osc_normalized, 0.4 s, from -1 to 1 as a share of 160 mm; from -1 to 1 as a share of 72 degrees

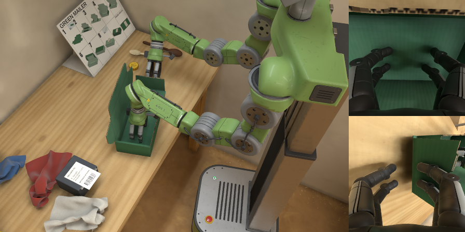R 519 -229 885, -1 67 -74, -1 74 67, 37, tips 18 -26 146, 18 27 146, -18 27 146, -18 -27 146. L 523 27 837, 2 0 -100, -2 100 0, 68, tips 19 50 148, 18 -34 146, -18 -41 147, -18 39 147. Base. Camera 232 900 2113, 10 -61 -79, -98 -18 2

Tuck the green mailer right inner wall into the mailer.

[-0.010, 0.379, 0.109, -0.022, 0.000, 0.000, 0.41, 0.000, 0.000, 0.000, 0.000, 0.000, 0.000, 0.000, 0.000, 0.000, 0.000, 0.000, 0.000, -0.001, 0.005, 0.000, 0.000, 0.000, 0.000, -0.18, 0.002, -0.072, -0.010, 0.000, -0.012, -0.003, 0.000, 0.039, -0.003, 0.000, -0.020, 0.002, 0.000, 0.000, 0.000]
